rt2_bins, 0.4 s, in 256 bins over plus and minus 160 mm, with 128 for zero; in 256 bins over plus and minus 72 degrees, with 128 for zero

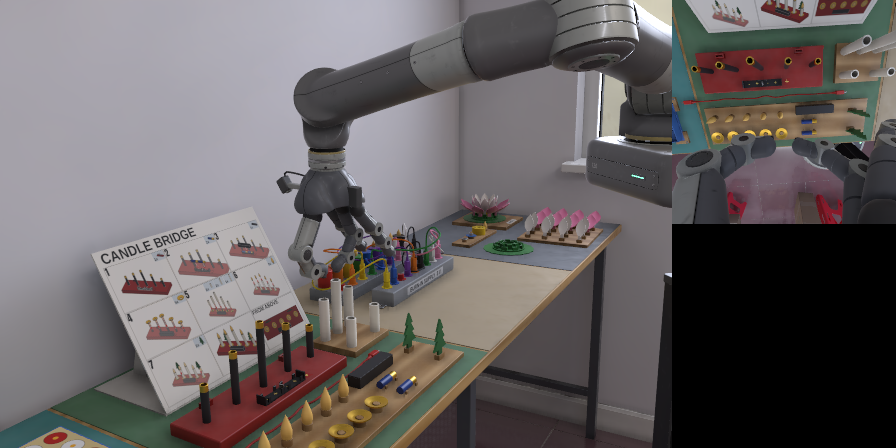R 635 -28 232, 1 -5 -100, -77 -64 2, 19, tips 0 -22 158, 30 122 159, 0 20 160, -30 124 157. Base. Camera 801 1037 570, -16 -96 -23, -98 18 -4

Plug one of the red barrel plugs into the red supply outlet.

0 183 175 117 120 125 184 224 128 128 128 128 128 128 128 128 128 128 128 128 128 128 128
